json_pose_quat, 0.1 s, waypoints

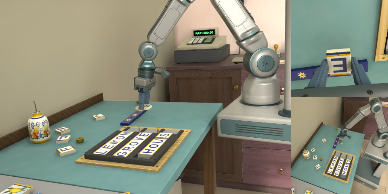R 473 230 70, 16 2 -99, -13 99 0, 41. Base. Camera -225 1309 398, 52 -82 -22, -85 -52 -8
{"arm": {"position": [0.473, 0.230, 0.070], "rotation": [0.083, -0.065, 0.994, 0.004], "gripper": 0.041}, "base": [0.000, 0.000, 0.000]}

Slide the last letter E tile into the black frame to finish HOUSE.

{"arm": {"position": [0.389, 0.285, 0.070], "rotation": [0.079, -0.060, 0.995, 0.003], "gripper": 0.031}}
